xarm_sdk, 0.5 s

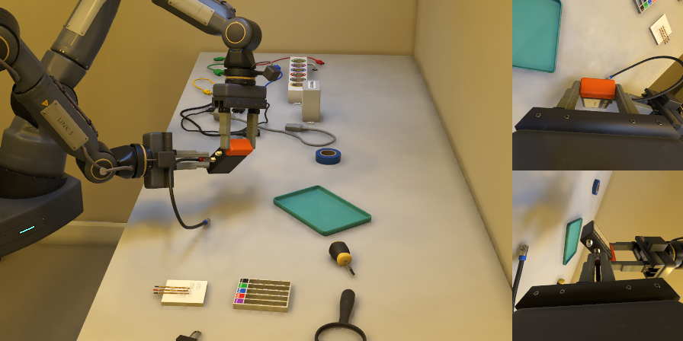R 364 371 137, 35 92 -16, -31 28 91, 10. L 402 438 164, 21 -28 -94, -11 -96 26, 59. Camera 1526 -701 809, -63 67 -40, 73 69 0
right.set_servo_cartesian([364.0, 371.4, 136.9, 100.1, 22.8, 163.1])
right.set_gripper_position(74)
left.set_servo_cartesian([402.4, 437.8, 164.3, 164.7, -13.7, -3.0])
left.set_gripper_position(459)

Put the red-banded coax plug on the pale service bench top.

right.set_servo_cartesian([361.6, 359.9, 138.1, 100.8, 20.4, 162.6])
right.set_gripper_position(0)
left.set_servo_cartesian([403.2, 437.7, 164.4, 164.8, -13.6, -3.2])
left.set_gripper_position(384)
